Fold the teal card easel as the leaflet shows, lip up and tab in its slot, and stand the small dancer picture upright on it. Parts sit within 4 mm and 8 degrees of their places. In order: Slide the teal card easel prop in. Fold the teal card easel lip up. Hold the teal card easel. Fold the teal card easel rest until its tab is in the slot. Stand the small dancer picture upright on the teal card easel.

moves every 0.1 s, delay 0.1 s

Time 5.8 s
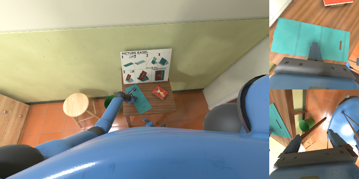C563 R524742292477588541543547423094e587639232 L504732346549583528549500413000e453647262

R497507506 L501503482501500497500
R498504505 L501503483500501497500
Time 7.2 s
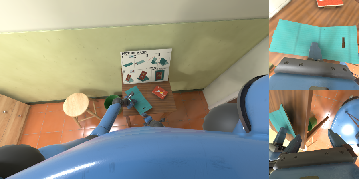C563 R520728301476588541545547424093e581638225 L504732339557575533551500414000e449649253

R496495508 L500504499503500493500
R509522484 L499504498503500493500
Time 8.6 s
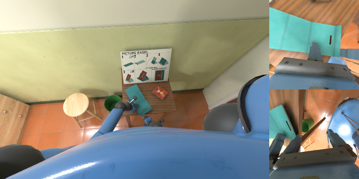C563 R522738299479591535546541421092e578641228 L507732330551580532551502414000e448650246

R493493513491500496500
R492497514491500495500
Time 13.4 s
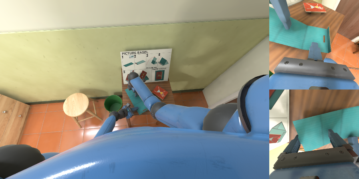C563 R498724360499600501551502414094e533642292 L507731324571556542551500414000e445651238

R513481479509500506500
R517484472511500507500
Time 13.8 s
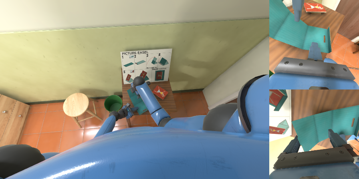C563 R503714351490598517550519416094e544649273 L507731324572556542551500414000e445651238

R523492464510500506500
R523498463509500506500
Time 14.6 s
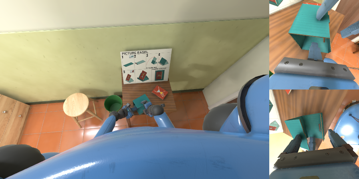C563 R522720319478590537546543422094e564644228 L506731324571556542551500414000e445651239

R508524488
R504516494
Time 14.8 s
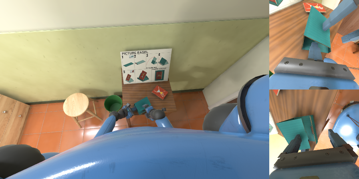C563 R524725316478590537546543422094e564643225 L506731324571556542551500414000e445651239

R502509498
R501505500
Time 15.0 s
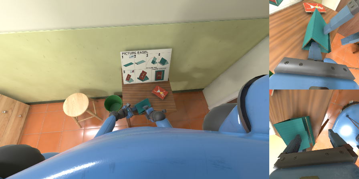C563 R525729314478590537546543422094e564643225 L506731324571556542551500414000e445651239

hold
hold
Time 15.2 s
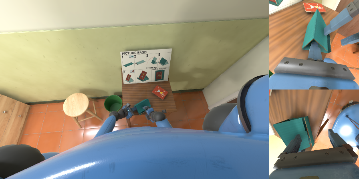C563 R526730313478590537546543422094e564643225 L506731324571556542551500414000e445651239

hold
R500503502
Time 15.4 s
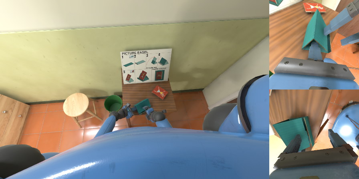C563 R526730313478590537546543422094e564643225 L506731324571556542551500414000e445651239

R500505501
R500506501
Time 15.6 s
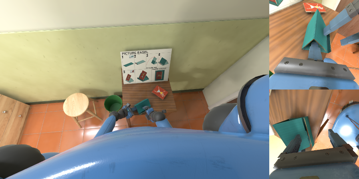C563 R526731314478590537546543422094e564643225 L506731324571556542551500414000e445651239

R500506501
R500505501
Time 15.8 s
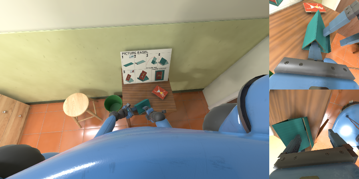C563 R526732313478590537546543422094e564643225 L506731324571556542551500414000e445651239

R500504501
R500504501
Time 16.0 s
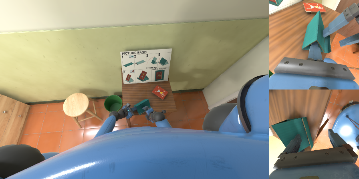C563 R526732313478590537546543422094e564643225 L506731324571556542551500414000e445651239

hold
R500503501
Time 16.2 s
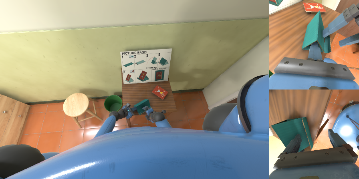C563 R526733314478590537546543422094e564643226 L506731324571556542551500414000e445651239

hold
hold
R503495497 L496500496
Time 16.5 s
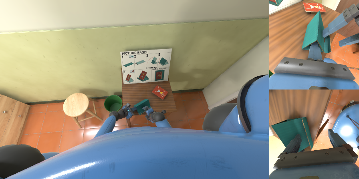C563 R525733314478590537546543423094e563643226 L506731324571556542551500414000e445651239

R505489494498502500500 L491490494497500504500
R506489497496512504500 L486481493497499505500
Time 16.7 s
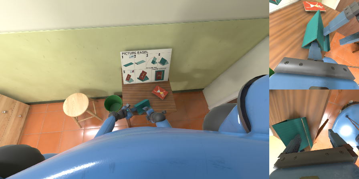C563 R526731312478591537546543422094e564643224 L505730322571557541551500414000e444650236

R508493501494523508500 L479479488496499507540
R510495505492529510500 L475481484495500508540
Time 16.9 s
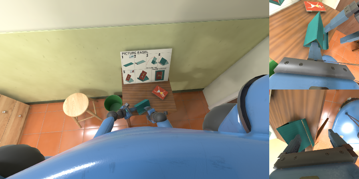C563 R528729311479591536534541415094e564642221 L501726320568561540551500414000e443650231

R511496507491532511500 L475484484495500508540
R512496509491534511500 L478488487496500506540
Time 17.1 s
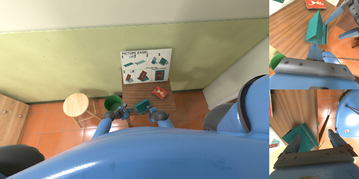C563 R530728313480591535510538408094e561642222 L496722317564567538551500414008e441649225

R513497510491534511500 L483492491497500504540
R513497511491534512500 L490496494498500503540
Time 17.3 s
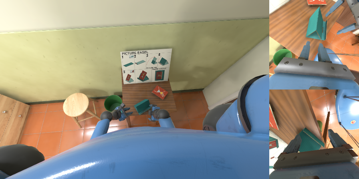C563 R533727315481592534482531406094e558643222 L491719314561571536551500414037e441649221

R514496512491534512500 L495498496499500503540
R514496512491534511500 L498499499500500501535
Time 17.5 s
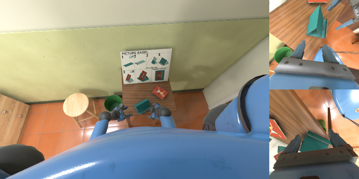C563 R536726317481593532456521413094e555643223 L489718313559573535552500414066e441648218

R514497513491534510500 L499500500500500500500
R515498513491534511500 L500500500
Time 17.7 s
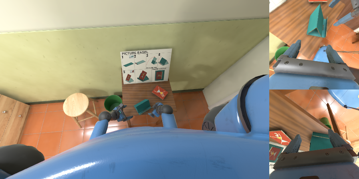C563 R539725320481593531433511426094e552644226 L489718313559573535552500414094e441648218

R515498514492534511500
R515498515491534510500
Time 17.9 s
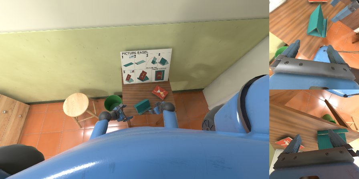C563 R542725323481594530416500446094e550646229 L489718313559573535552500414094e441648218

R515497516491534510500
R515498515491535510500
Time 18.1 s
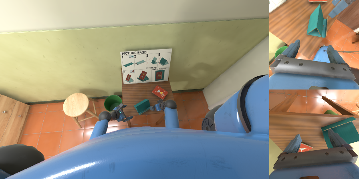C563 R546724327481594528405490470094e548647232 L489718313559573535552500414094e441648218

R514499515491535511500
R514498516492534510500
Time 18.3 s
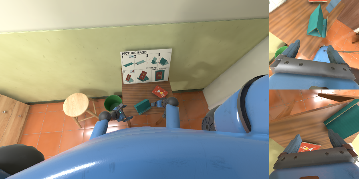C563 R548724329481594527402483491094e548648237 L489718313559573535552500414094e441648218

R515498516492534510500
R514499515491535510500
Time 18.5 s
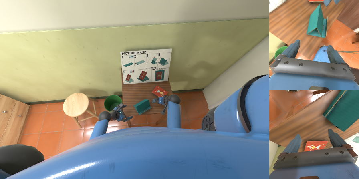C563 R552723333480595526407474524094e547649241 L489718313559573535552500414094e441648218

R513499515491535510500
R513499515491534510500
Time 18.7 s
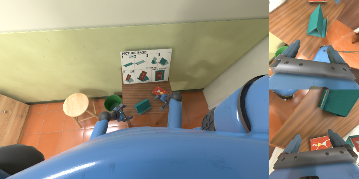C563 R554723336480595525415470544094e548650246 L489718313559573535552500414094e441648218

R513500515491534510500
R512500514491535509500
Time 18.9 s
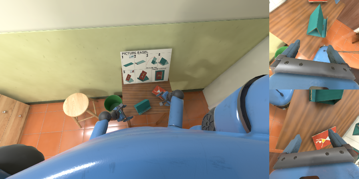C563 R558723340479595524437468571094e549650250 L489718313559573535552500414094e441648218

R511500513491535509500
R510500513491534510500
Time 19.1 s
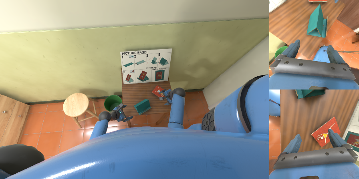C563 R560723342478595523455469584094e550650254 L489718313559573535552500414094e441648218

R509500513491534510500
R508501511490535509500
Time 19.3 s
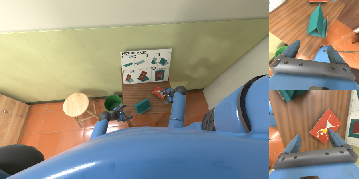C563 R563723346477595522487474596094e551651258 L489718313559573535552500414094e441648218

R508501510490535509500
R507501509491534509500
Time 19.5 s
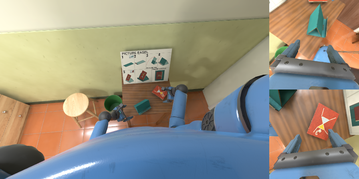C563 R565724348476595521515482597094e552650262 L489718313559573535552500414094e441648218

R505502508491533509500
R503502505493527508500
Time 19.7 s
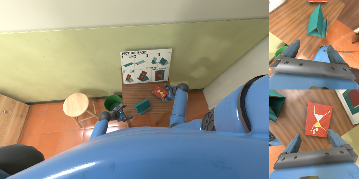C563 R566724350474594521541491591094e553650265 L489718313559573535552500414094e441648218

R502501504495520505500
R502502504497511502500
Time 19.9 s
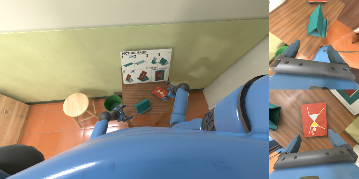C563 R567724351473594521558498582094e554650267 L489718313559573535552500414094e441648218

R501503504499503501500
hold
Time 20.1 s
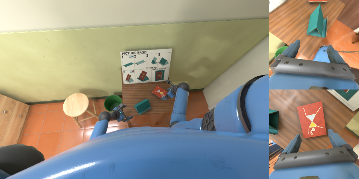C563 R567725352474594521562500578094e554650268 L489718313559573535552500414094e441648218

hold
R500500500
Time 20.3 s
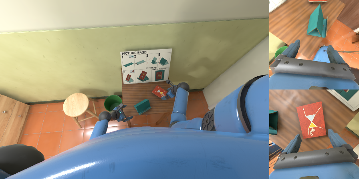C563 R567725353473594521562501578094e555650268 L489718313559573535552500414094e441648218

hold
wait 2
R498505500
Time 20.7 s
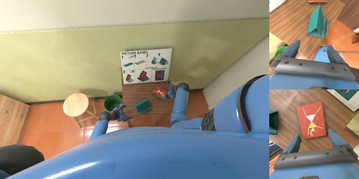C563 R567726353473594521562500578094e555650268 L489718313559573535552500414094e441648218

R496511501501500499500
R495514502
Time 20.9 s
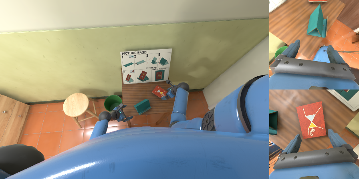C563 R567726353473594521562500578094e555650269 L489718313559573535552500414094e441648218

R496513503
R497509503
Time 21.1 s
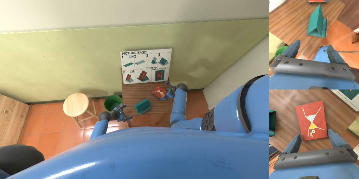C563 R566730353474594522562499578094e555650269 L489718313559573535552500414094e441648218

R498506501
hold
